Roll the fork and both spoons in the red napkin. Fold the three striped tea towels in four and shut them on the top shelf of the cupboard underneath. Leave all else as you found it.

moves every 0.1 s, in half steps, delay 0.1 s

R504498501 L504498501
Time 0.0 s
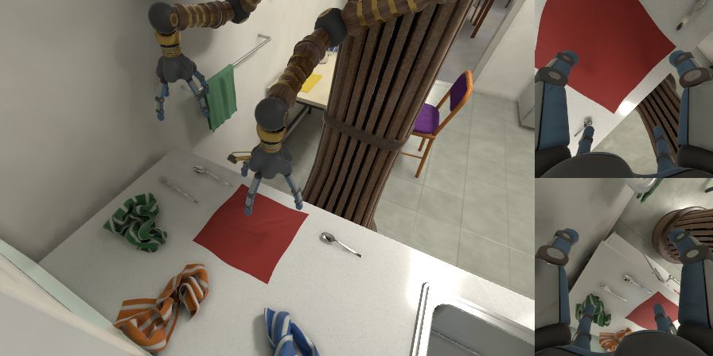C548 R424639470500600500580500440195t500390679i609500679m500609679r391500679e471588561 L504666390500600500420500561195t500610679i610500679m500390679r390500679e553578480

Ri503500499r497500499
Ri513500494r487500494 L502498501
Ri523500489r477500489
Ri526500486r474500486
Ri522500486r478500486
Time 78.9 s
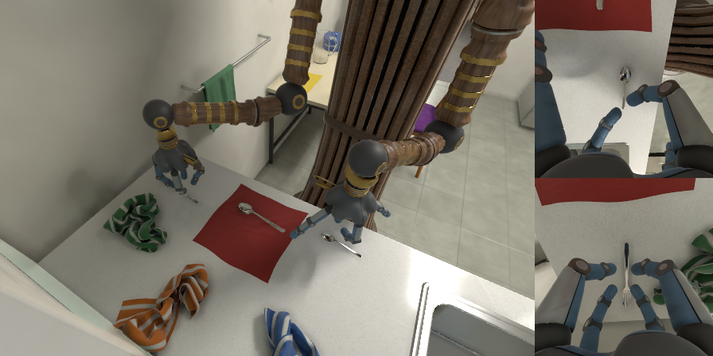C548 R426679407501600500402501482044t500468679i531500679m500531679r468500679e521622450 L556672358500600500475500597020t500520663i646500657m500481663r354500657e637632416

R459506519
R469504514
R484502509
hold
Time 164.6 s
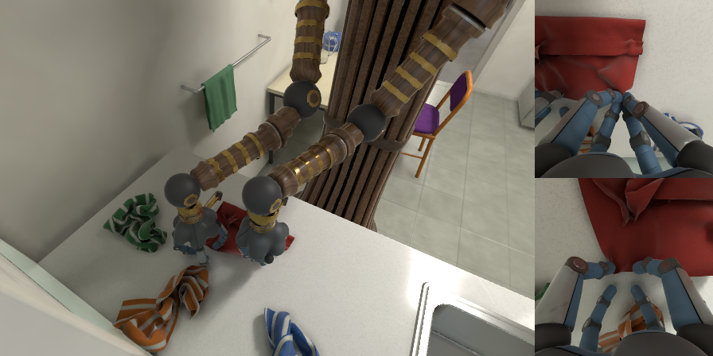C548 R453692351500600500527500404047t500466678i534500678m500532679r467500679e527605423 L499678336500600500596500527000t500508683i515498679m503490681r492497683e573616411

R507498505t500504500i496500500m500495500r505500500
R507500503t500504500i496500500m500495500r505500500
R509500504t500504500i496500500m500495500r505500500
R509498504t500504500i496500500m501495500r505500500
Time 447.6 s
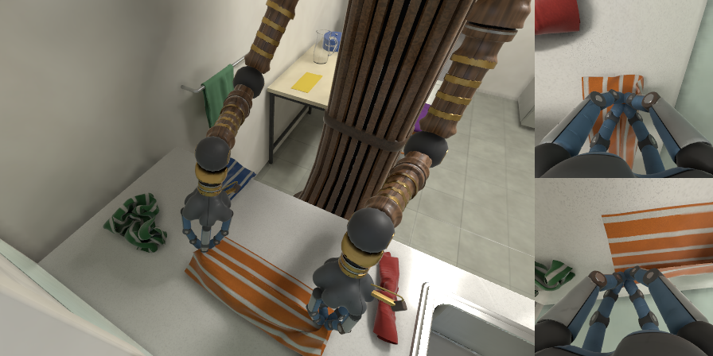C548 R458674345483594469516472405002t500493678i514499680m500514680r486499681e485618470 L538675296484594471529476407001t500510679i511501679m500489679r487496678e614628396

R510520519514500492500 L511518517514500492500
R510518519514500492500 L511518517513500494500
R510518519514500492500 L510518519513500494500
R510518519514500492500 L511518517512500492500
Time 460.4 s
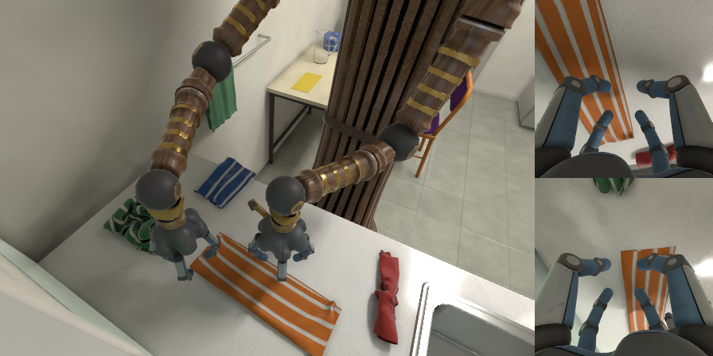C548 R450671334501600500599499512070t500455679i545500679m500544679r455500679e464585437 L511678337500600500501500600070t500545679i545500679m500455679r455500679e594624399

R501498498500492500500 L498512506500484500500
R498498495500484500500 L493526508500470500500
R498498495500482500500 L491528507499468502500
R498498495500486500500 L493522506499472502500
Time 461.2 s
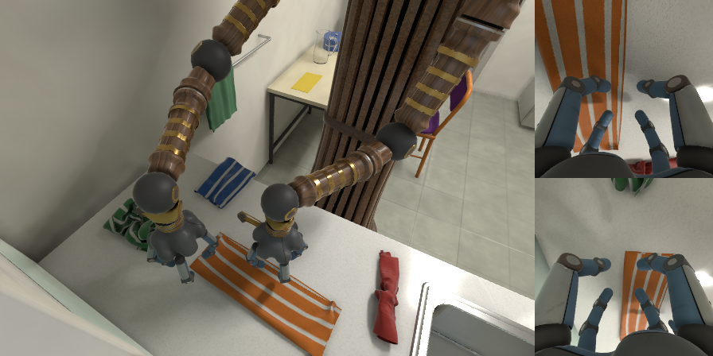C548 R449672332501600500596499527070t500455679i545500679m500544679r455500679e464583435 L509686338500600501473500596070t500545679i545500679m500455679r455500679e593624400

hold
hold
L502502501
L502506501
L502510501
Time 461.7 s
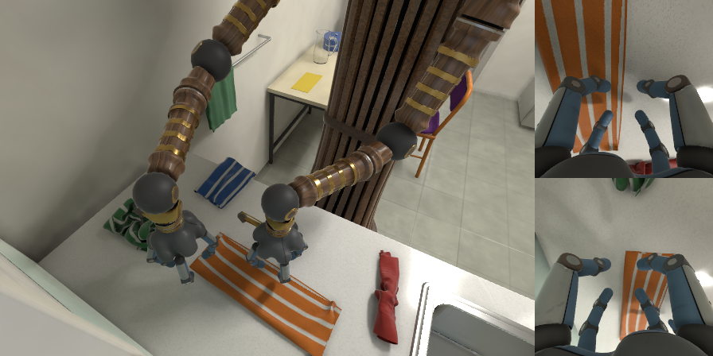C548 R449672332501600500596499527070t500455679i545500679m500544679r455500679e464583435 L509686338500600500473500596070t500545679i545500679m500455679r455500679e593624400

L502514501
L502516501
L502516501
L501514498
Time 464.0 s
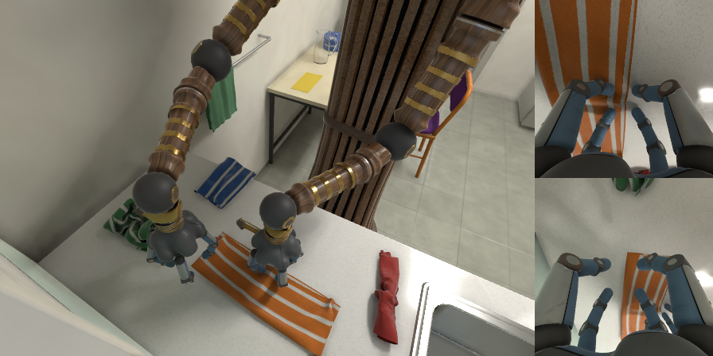C548 R449672332501600500596499527070t500455679i545500679m500544679r455500679e464583435 L507692336500600500473500596048t500532679i536500679m499464678r466500679e592623399

L501504498t500495500i495500500m501504500r505500500
L501504498t500495500i495500500m501504500r505500500
L501502498t500495500i495500500m501504500r505500500
L501502498t500495500i495499500m501504501r505500500
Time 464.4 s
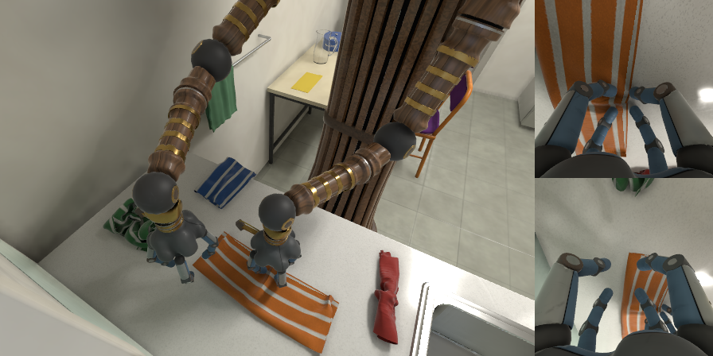C548 R449672332501600500596500527070t500455679i545500679m500544679r455500679e464583435 L507692335500600500473500596038t500526679i531501679m499469678r472500679e591623398

Lt500495500i495499500m501504501r505500500
L503502499t500495500i495499500m501504501r505500500
L501502498t500495500i495499500m501504500r505500500
L501504498t500495500i494499500m501505500r506500500
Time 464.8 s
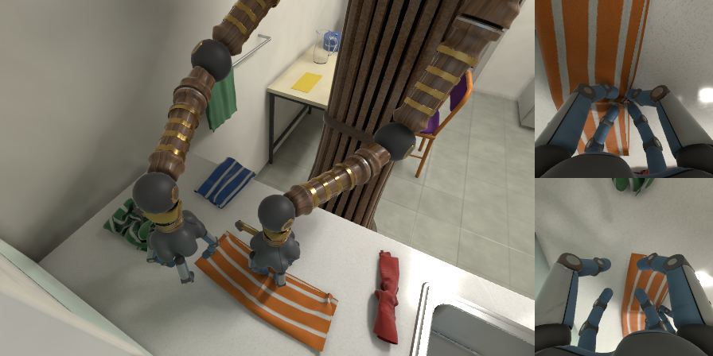C548 R449672332501600500596499527070t500455679i545500679m500544679r455500679e464583435 L507691335500600500474500596027t500520679i526501679m499474679r477500679e591622398

L501502498t500495500i494500500m501505500r506500500
L501502498t500494500i494500500r506500500
L501504498t500494499i494500499m501505500r506500499
L503504499t500493499i493500499m501505500r507499499
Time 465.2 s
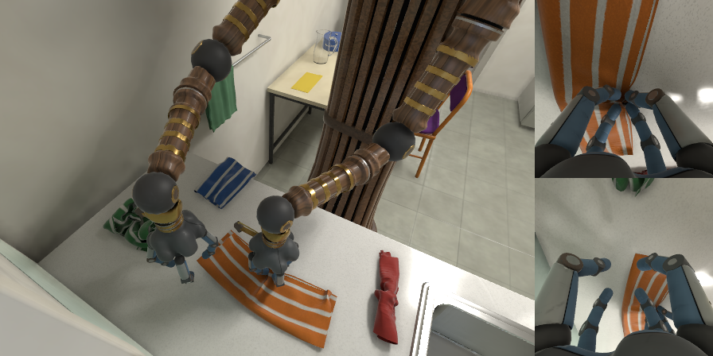C548 R449672332501600500596499527070t500455679i545500679m500544679r455500679e464583435 L506691334500600500474500596018t500516680i521500680m499478679r482501680e590622397

L503504499500498500500t500493499i493500499m501505500r507499499
L501504498t500498499i493500499m501501500r508499499
L501504496t500496498i496500498m501503499r505500498
L501504496t500492496i491500496m500508497r509500495
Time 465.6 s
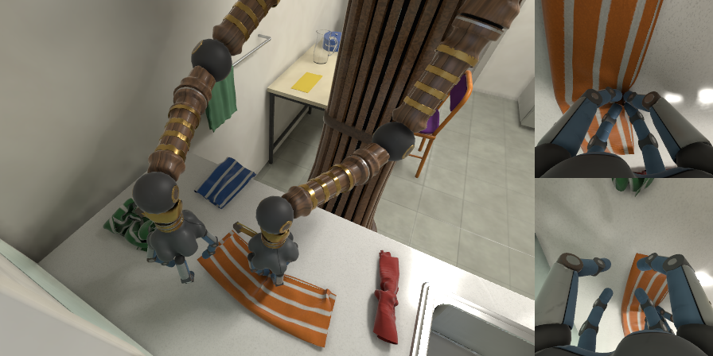C548 R449671332501600500596500527070t500455679i545500679m500544679r455500679e464583434 L505691333500600500473500596013t500514681i517500681m500481680r486500681e589622397

L501504496t500490496i491500495m500509496r509500495
hold
hold
hold
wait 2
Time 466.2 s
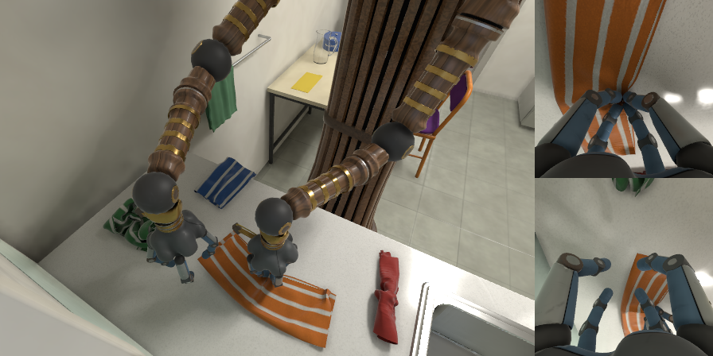C548 R449671332501600500596500527070t500455679i545500679m500544679r455500679e464583435 L505691333500600500473500596009t500512681i516497680m500483679r488499680e589621396

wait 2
R510498495 L506502502497500501500t500488494i486503493m500512494r513501493
R518498487 L506500502492500503500t500483490i479503488m500519489r521501487
R527498480 L506500502489500506500t500481488i476503485m500522486r524501484
R535496475 L507498505486500508500i478501486m502521487
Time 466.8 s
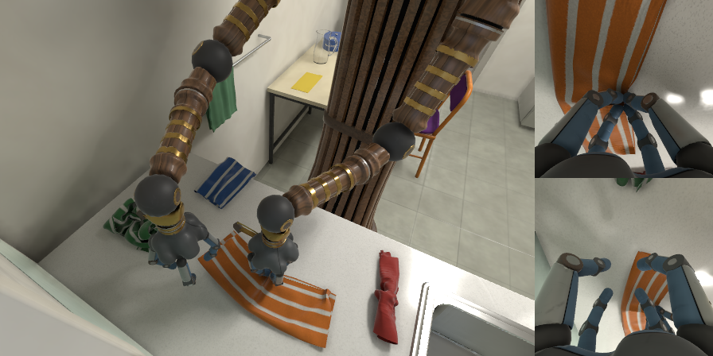C548 R450672331501600500596499527070t500455679i545500679m500544679r455500679e465582433 L505691333499600498473502596005t500510680i513499679m498485678r489498679e590622397

R539496472 L507496505484500509500m502520488
R539498472 L504496506484500509500
R540498474 L504496506484500509500
R537496476 L504494506484500509500
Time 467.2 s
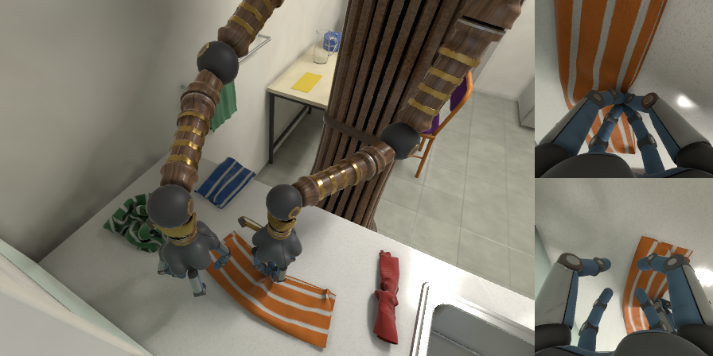C548 R459672324501600500596499527070t500455679i545500679m500544679r455500679e470581427 L506690333492599485472512595003t500509679i512501678m498486677r489497679e597626403

R538496474 L504494506484500509500
R540498474 L505494504484500509500
R541500477e528482461 L505496504486500510500
R539498476 L504498506486500510500
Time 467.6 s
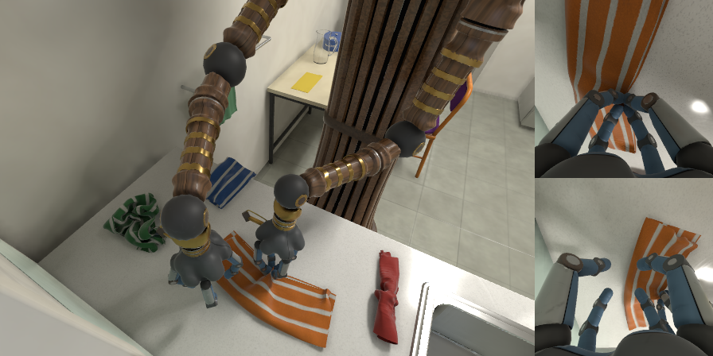C548 R466672319501600500596499527070t500455679i545500679m500544679r455500679e475579421 L506689333486596475472520594003t500509679i512501678m498486677r489497679e604628408

R537496476 L502498505484500509500
R540498479 L504498506484500509500
R540500479 L504496506484500509500
R540498479 L504496506484500509500
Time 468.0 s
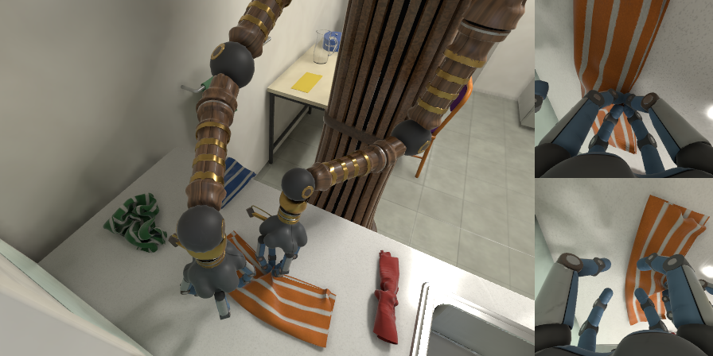C548 R475672312501600500596499527070t500455679i545500679m500544679r455500679e481577415 L506689334480591463470530591003t500509679i512501678m498486677r489497679e610630412

R538498478 L504498506484500509500
R538498478 L502498505486500510500
R535498481 L502498505486500508500
R529498485 L502496505487500506500
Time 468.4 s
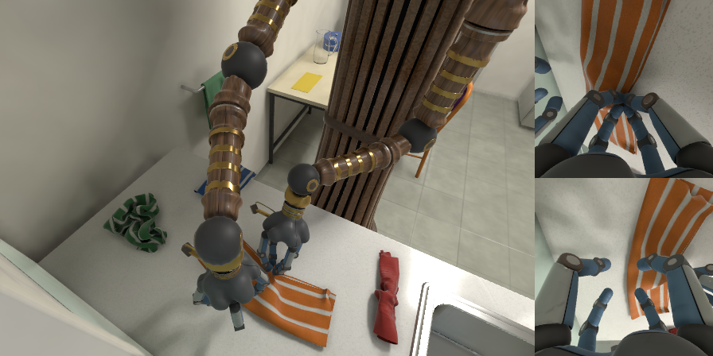C548 R483672307501600500596499527070t500455679i545500679m500544679r455500679e488574409 L507688334474585454467537587003t500509679i512501678m498486677r490497679e617632416

R521498491 L502498505492502505500
R514498497 L500498504494502504500
hold
hold
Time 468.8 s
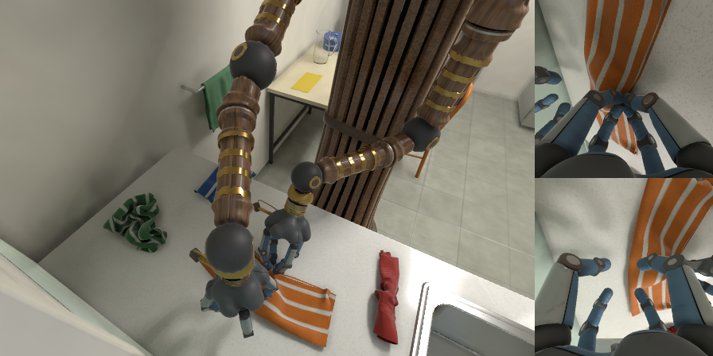C548 R487672304500600500596500527070t500455679i545500679m500544679r455500679e494572405 L507688335471581449467541585003t500509679i512501678m498486677r490497679e620632418

R500496504
hold
hold
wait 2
R501496509
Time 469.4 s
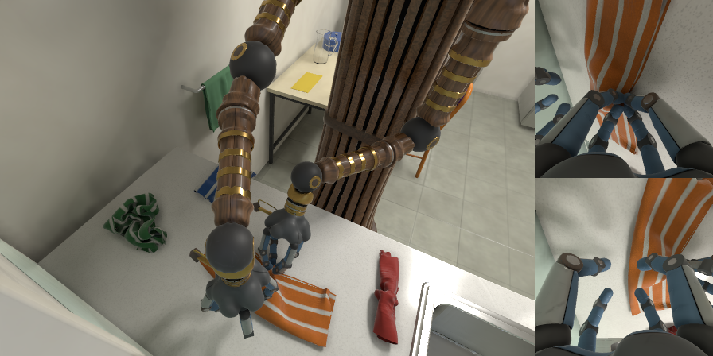C548 R487672304500600500596500527070t500455679i545500679m500544679r455500679e494572405 L507688335471581449467541585003t500509679i512501678m498486677r490497679e620632418

hold
hold
hold
hold
R501500503
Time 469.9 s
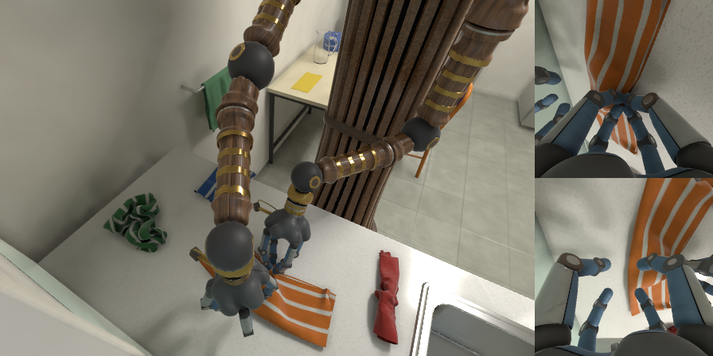C548 R487672305500600500596500527070t500455679i545500679m500544679r455500679e493573406 L507688335471581449467542585003t500509679i512501678m498486677r490497679e620632418

R501506503e511498487 Le493508495
R500514504e508510490 L501496503e493518495
R500522506e507520492 Le493526495
R500526504e509526493 Le491530495
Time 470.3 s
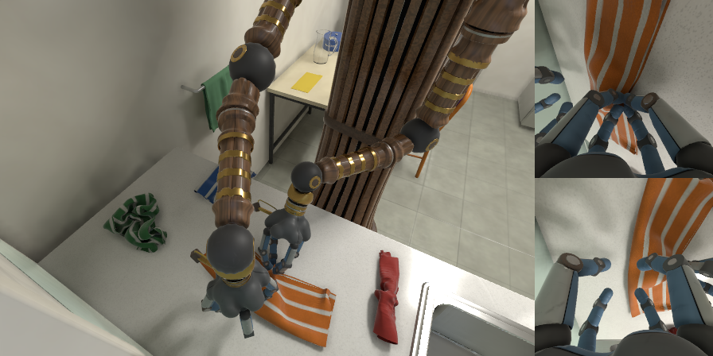C548 R487673305500600500596500527070t500455679i545500679m500544679r455500679e493574405 L507688335471581449467541585003t500509679i512501678m498486677r490497679e620634418

R500530504e509530493 L499498502e491536495
R502532505e509530493 Le489536494
R502532505e509528493 Le489534494
R500528504e510524491 Le489530494
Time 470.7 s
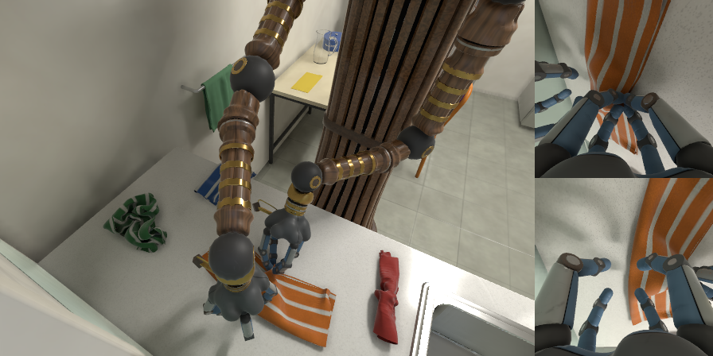C548 R487680305500600500596500527070t500455679i545500679m500544679r455500679e493581405 L507688335471581449467541585003t500509679i512501678m498486677r490497679e620641418

R500520504e510520491 L501500503e491524495
R500512504e510512491 Le491516495
hold
hold
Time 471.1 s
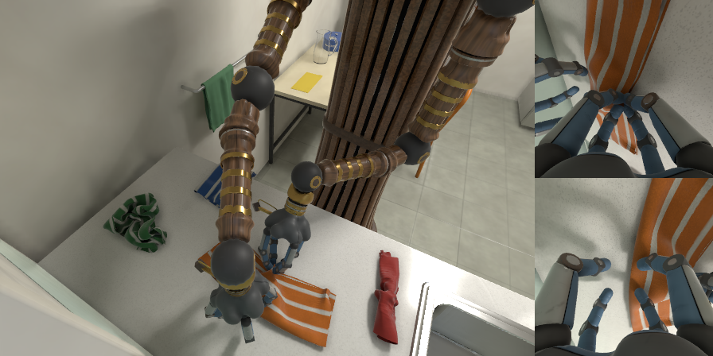C548 R487687305500600500596500527070t500455679i545500679m500544679r455500679e493587405 L507688335471581449467541585003t500509679i512501678m498486677r490497679e619647418

hold
hold
R502502505
R503506503
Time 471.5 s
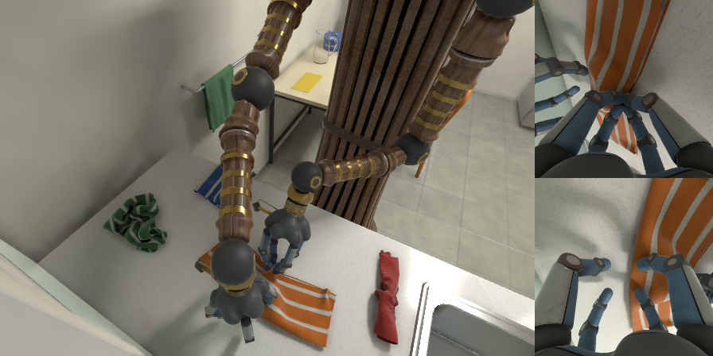C548 R487687305500600500596500527070t500455679i545500679m500544679r455500679e493587405 L507688335471581449467542585003t500509679i512501678m498486677r490497679e619647418

R505512504
R505512504
R505512504
R505510504
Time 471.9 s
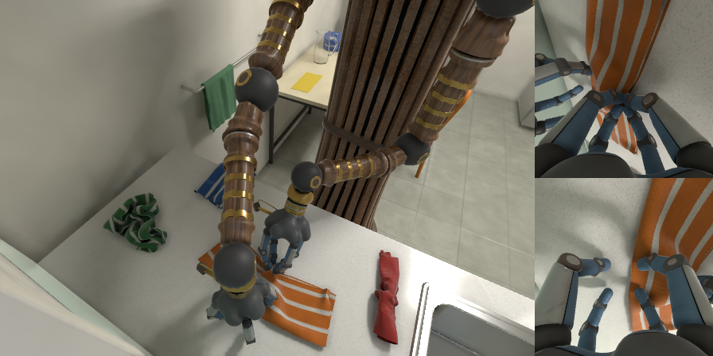C548 R488690305501600500596499527070t500455679i545500679m500544679r455500679e495587404 L507688335471581449467542585003t500509679i512501678m498486677r490497679e619647418

R502508505
R502504505
hold
hold
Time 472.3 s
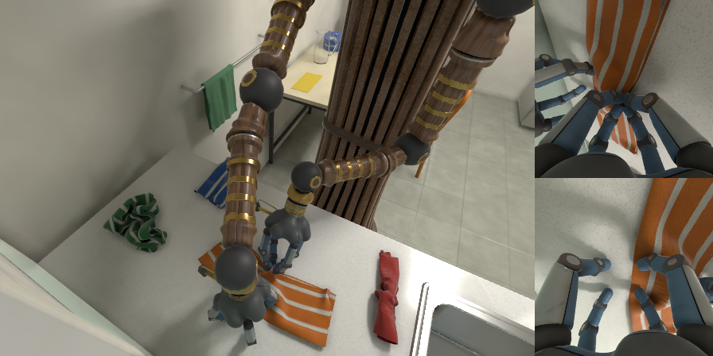C548 R488692304501600500596499527070t500455679i545500679m500544679r455500679e498586403 L507688335471581449467542585003t500509679i512501678m498486677r490497679e619647418

hold
R502498507t500501500i499500500m500499500r502500500
R503498510t500505500i496500500m500495500r506500500
hold
R503498510t500505500i496500500m500495500r506500500
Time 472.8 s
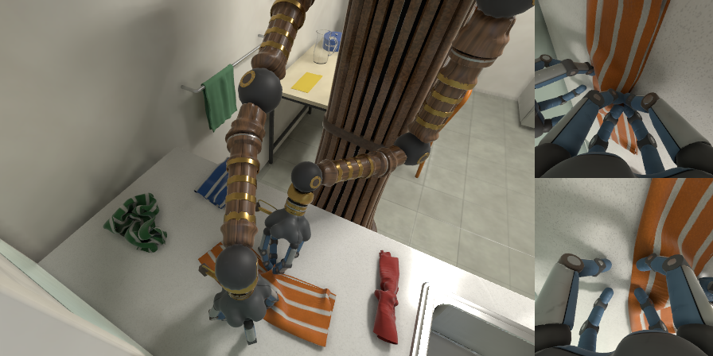C548 R488692305500600500596500527065t500458679i543500679m500542679r458500679e497587404 L507688335471581449467541585003t500509679i512501678m498486677r490497679e619647418

R505496510t500505500i495500500m500495500r506500500
R505498510m500495500r506500500
R503498510t500504500i495500500m500495500r506500500
R503498510t500504500i495500500m500495500r506500500
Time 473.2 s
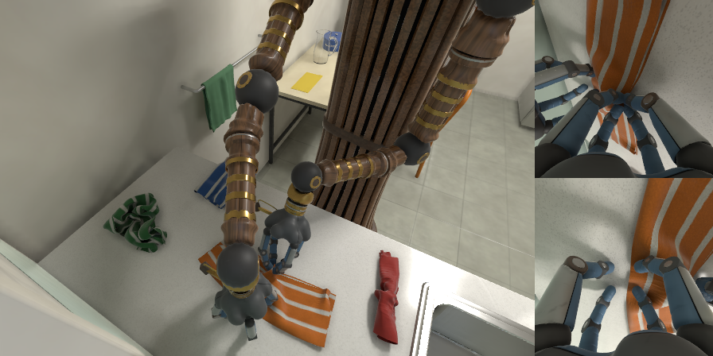C548 R489692306500600500596500527053t500464679i538500679m500536679r465500679e495589405 L507688335471581449467541585003t500509679i512501678m498486677r490497679e619647418

R503498508t500504500i495500500m500495500r506500500
R503498508t500504500i495500500m500495500r506500499
R503498508t500504500i495500500m500495500r506500499
R501498509t500504500i495500500m500495500r506500500
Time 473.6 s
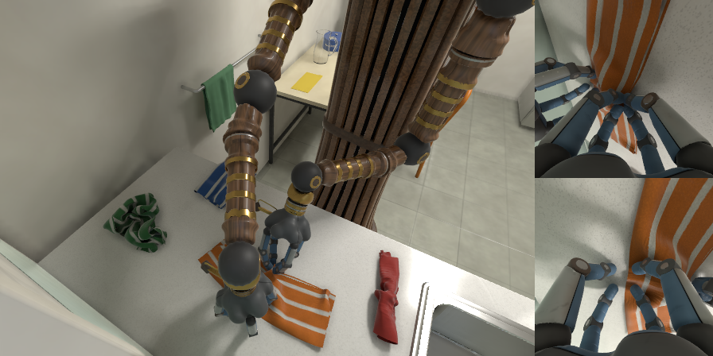C548 R489692306500600500596500527044t500468679i533500679m500531679r471500679e494590406 L507688335471581449467541585003t500509679i512501678m498486677r490497679e619647418

R502496507t500504500i495500500m500495500
R503496508t500504500i495500500m500495500r505500500
R503498508t500505500i495500500m500495500r506500500
R503498508t500505500i495500500m500495500r506500500
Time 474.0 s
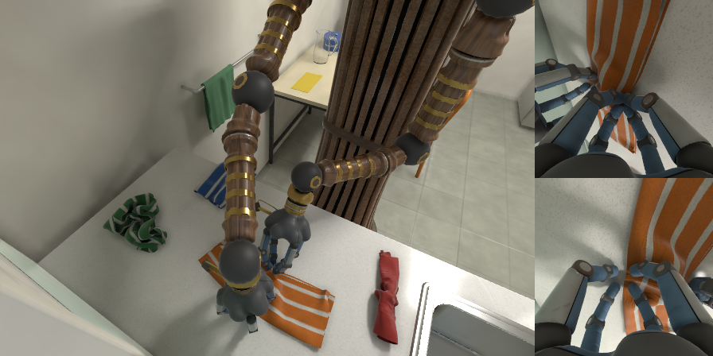C548 R490692307500600500596500527032t500473679i527500679m500525679r477500679e493591408 L507688335471581449467541585003t500509679i512501678m498486677r490497679e619647418

R503498508t500505500i495500500m500495500r506500500
R503498510t500505500i495500500m500495500r506500500
Rt500505501i494500500m500494500r506500500
R503498508t500505500i494500499m500494499r506500499
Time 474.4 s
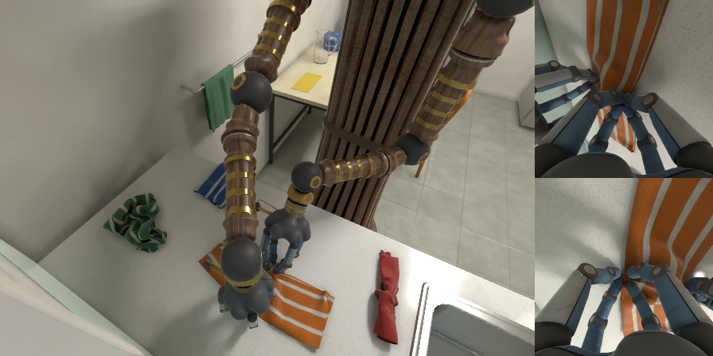C548 R490692308500600500596500527021t500480679i521500679m500520679r484500680e491592409 L507688335471581449467541585003t500509679i512501678m498486677r490497679e619647418

Rt500505500i494500500m500494500r507500500
R503498508t500506500i494500500m501494500r506500500
R503498508t500505500i495500500m501495500r506500500
R503498508t500506500i493500499m501493499r508500500
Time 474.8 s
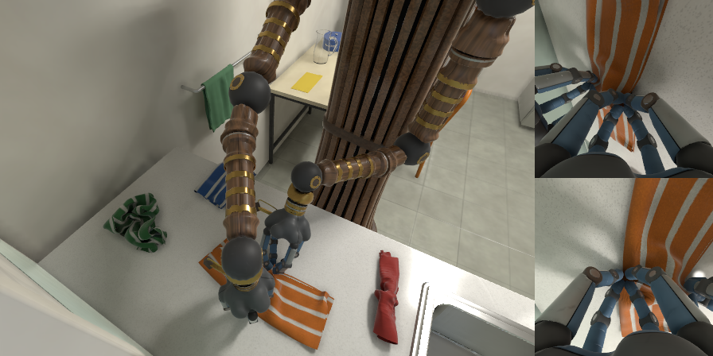C548 R491692309500600500596500527010t500485680i517500680m499515680r489500680e491593410 L507688335471581449467541585003t500509679i512501678m498486677r490497679e619647418

R503500508t500507499i492501499m501492499r509500499
Rt500508498i496501498m501491499
R502502507t500507498m500489499r504500498
Rt500505497i492501496m500488498r506500497
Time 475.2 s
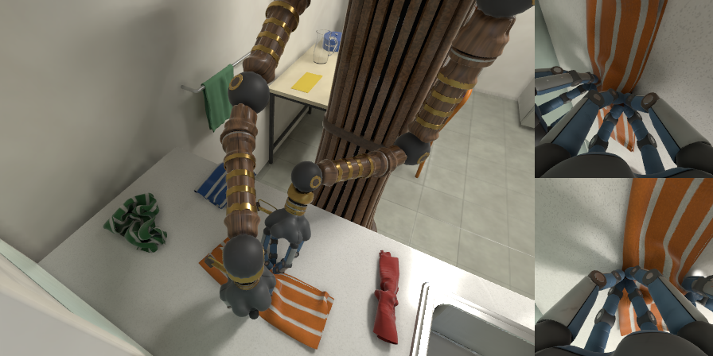C548 R491691310500600500596500527005t500488681i516499682m500512682r491500683e490593411 L507688335471581449467542585003t500509679i512501678m498486677r490497679e619647418

Rt500508496i487501495m500489493r512501495
Rt500509495i486502495m500489492r514501494
Ri487502494
hold
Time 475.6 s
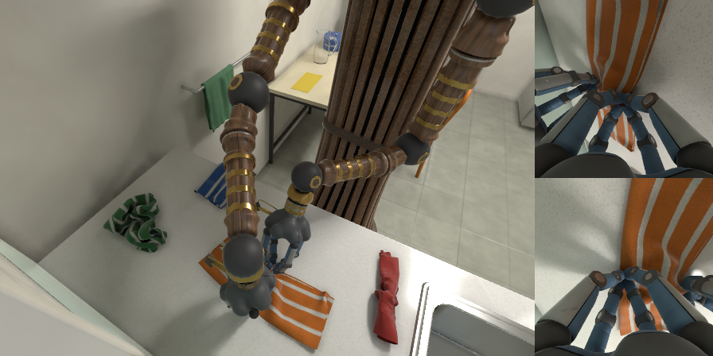C548 R491691310501600500596499527003t500489681i513498681m499512683r490500684e489593411 L507688335471581449467542585003t500509679i512501678m498486677r490497679e619647418

hold
R500498504
R500494504
R500490504m501487493
R500488504
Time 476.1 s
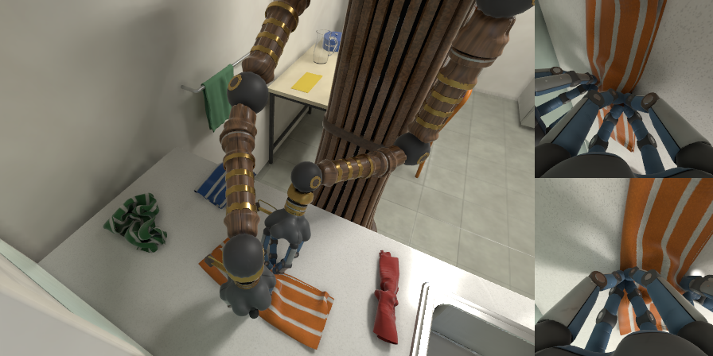C548 R491691310501600500596499527003t500490680i513498681m499512682r491500683e489594411 L507688335471581449467541585003t500509679i512501678m498486677r490497679e619647418

R501490503
R501494503r514499494
hold
hold
hold
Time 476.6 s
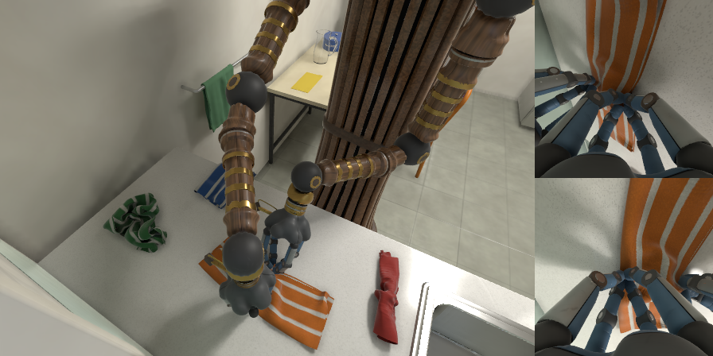C548 R491689310500600500596500527003t500490680i513499681m499512682r491501683e488593412 L507688335471581449467542585003t500509679i512501678m498486677r490497679e619647418

hold
R501498503
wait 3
R500498500t500507496m501488493r512499494
R498498499t500496499i501501497m501500496r500499499
Rt500481501i520501500m501519498r479499500
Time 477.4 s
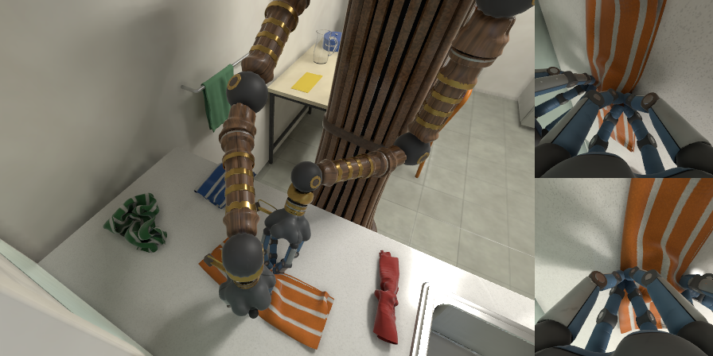C548 R491689309500600500596500527004t500490680i513499681m500513682r491501683e489593411 L507688335471581449467542585003t500509679i512501678m498486677r490497679e619647418

R500498500t500470499i530501498m500530499r467500498
R498498499t500475500i529501500m500531499r466500496
Rt500482498i518501499m500520499r473500496
R499498502r487500498
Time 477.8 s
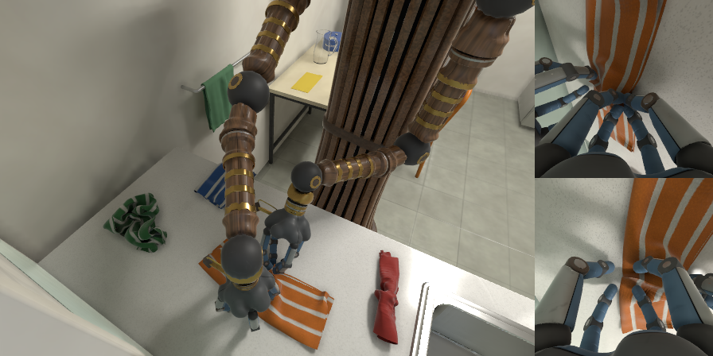C548 R490689309500600500596500527059t500461680i540500679m500540680r463500681e490592410 L507688335471581449467542585003t500509679i512501678m498486677r490497679e619647418

R500498500r495500499
R500496500i501500500
R500496500
R500498500
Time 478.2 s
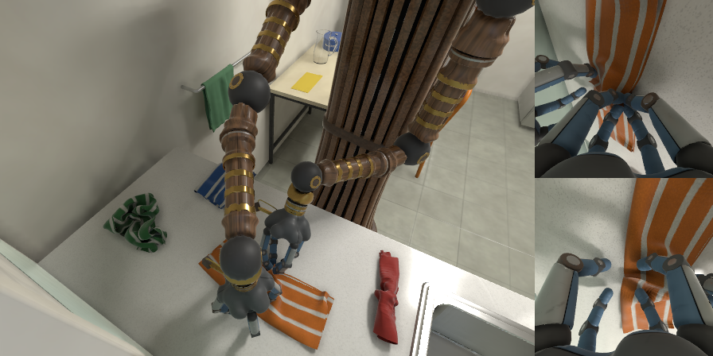C548 R490689308500600500596500527070t500456679i544500679m500545679r455500679e490592409 L507688335471581449467542585003t500509679i512501678m498486677r490497679e619647418

R500498500
R499498502
R497498501
hold
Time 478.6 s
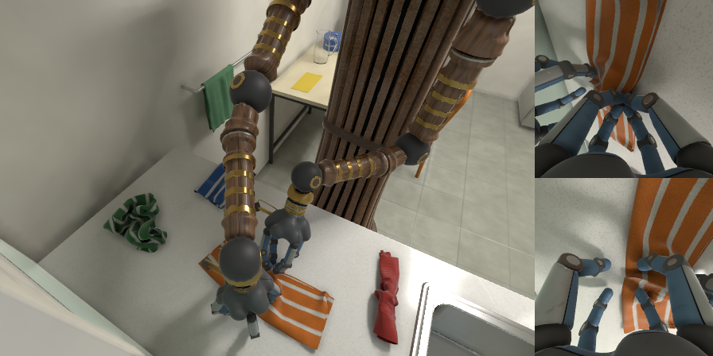C548 R490690307500600500596500527070t500456679i544500679m500545679r455500679e491591409 L507688335471581449467542585003t500509679i512501678m498486677r490497679e619647418

R500496500
R498496499
R498496499
hold
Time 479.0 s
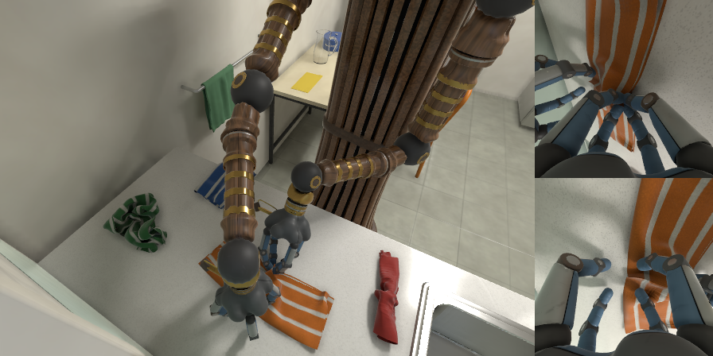C548 R489689307501600500596499527070t500456679i544500679m500545679r455500679e492590407 L507688335471581449467542585003t500509679i512501678m498486677r490497679e619647418

R500498500
R500498500
hold
hold
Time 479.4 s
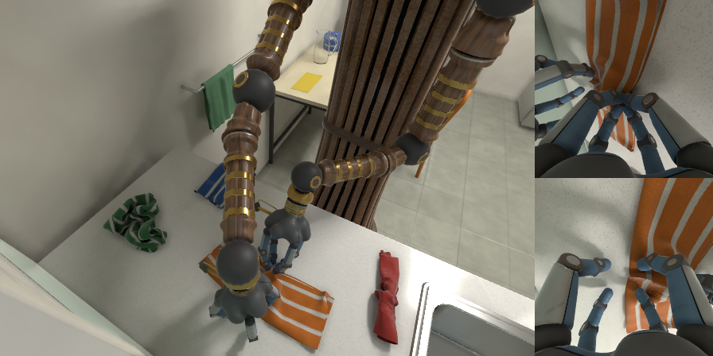C548 R489689306501600500596499527070t500456679i544500679m500545679r455500679e494589406 L507688335471581449467542585003t500509679i512501678m498486677r490497679e619647418

R499498504
hold
R500496504
hold
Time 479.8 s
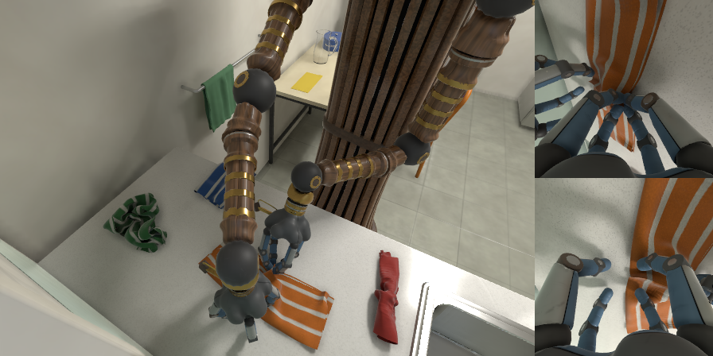C548 R489690305500600500596500527070t500456679i544500679m500545679r455500679e494589406 L507688335471581449467542585003t500509679i512501678m498486677r490497679e619647418

hold
R502504505
R502508505
R500510504
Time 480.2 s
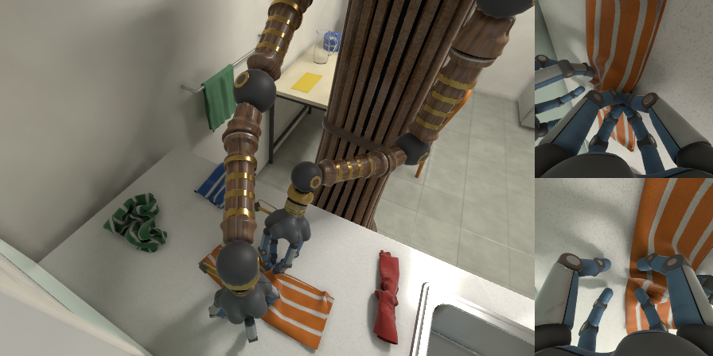C548 R489690306500600500596500527070t500456679i544500679m500545679r455500679e494589406 L507688335471581449467542585003t500509679i512501678m498486677r490497679e619647418

R500510504
hold
R502500505
hold
